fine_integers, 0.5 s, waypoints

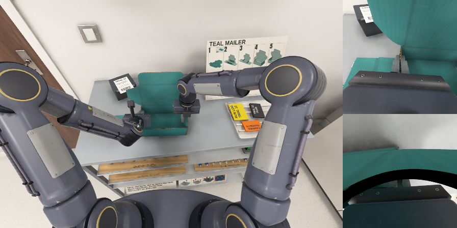R 481 -67 892, 1 -1 -100, 2 -100 1, 10. L 509 145 907, 84 1 -54, 1 -100 0, 2. Base. Head 0 52. Camera 45 -1 1494, 62 0 -79, 0 -100 0
48107,-6658,89250,31358,324,132,956,50938,14520,90658,-27556,-158,-15022,210,0,0,0,-12,9078

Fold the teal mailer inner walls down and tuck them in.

47984,-6479,87697,31455,111,-13,837,51034,14647,90104,-27590,-208,-14904,10,-14,29,7,-33,9077
